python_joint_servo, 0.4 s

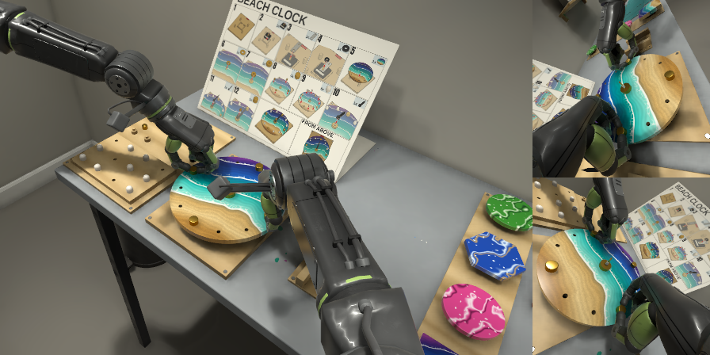R joints 97 27 -102 92 92 -44 7, 519 1 35, 1 1 -100, 52 85 2, 3, tips 18 34 105, 18 60 108, 6 45 63, -11 43 56, -22 41 51. L joints 111 58 -118 112 92 -39 6, 472 184 33, 1 0 -100, -68 73 -1, 3, tips 17 -34 105, 18 -59 107, 7 -44 63, -10 -43 56, -22 -42 51. Torso joints 337. Base. Camera 204 -349 571, 48 56 -68, 79 -61 6
right.servo_j([1.697, 0.480, -1.774, 1.604, 1.602, -0.766, 0.117])
right.gripper.move(0.003)
right.move_thumb(0.018, 0.034, 0.105)
right.move_index(0.018, 0.060, 0.108)
right.move_middle(0.006, 0.045, 0.063)
right.move_ring(-0.011, 0.043, 0.056)
right.move_little(-0.022, 0.041, 0.051)
left.servo_j([1.934, 1.009, -2.063, 1.956, 1.610, -0.682, 0.109])
left.gripper.move(0.003)
left.move_thumb(0.017, -0.034, 0.105)
left.move_index(0.018, -0.059, 0.107)
left.move_middle(0.007, -0.044, 0.063)
left.move_ring(-0.010, -0.043, 0.056)
left.move_little(-0.022, -0.042, 0.051)
torso.move(0.337)
base.move(0.000, 0.000, 0.000)

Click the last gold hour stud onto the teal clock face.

right.servo_j([1.700, 0.479, -1.780, 1.606, 1.610, -0.773, 0.116])
right.gripper.move(0.005)
right.move_thumb(0.017, 0.031, 0.105)
right.move_index(0.018, 0.062, 0.108)
left.servo_j([1.935, 1.010, -2.062, 1.961, 1.613, -0.697, 0.110])
left.gripper.move(0.005)
left.move_thumb(0.018, -0.031, 0.106)
left.move_index(0.018, -0.061, 0.107)
left.move_middle(0.007, -0.045, 0.063)
torso.move(0.340)
